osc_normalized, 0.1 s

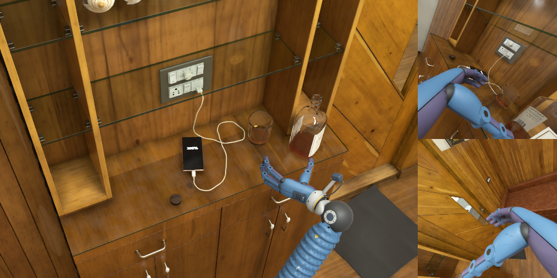R 574 -57 554, 51 81 -30, 76 -59 -27, 116, tips 15 -27 139, 23 111 142, 6 111 142, -11 111 137. L 603 468 87, 91 37 -18, 38 -93 0, 116, tips 15 27 139, 23 -111 142, 6 -111 142, -11 -112 138. Camera -402 411 1331, 62 19 -76, 33 -94 3

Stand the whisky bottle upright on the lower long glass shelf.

[0.000, 0.000, 0.000, 0.000, 0.000, 0.000, -1.00, 0.000, 0.000, 0.000, 0.000, 0.000, 0.000, 0.000, 0.000, 0.000, 0.000, 0.000, 0.000, 0.057, -0.092, 0.021, 0.008, -0.009, 0.001, -1.00, 0.000, 0.000, 0.000, 0.000, 0.000, 0.000, 0.000, 0.000, 0.000, 0.000, 0.000, 0.000]
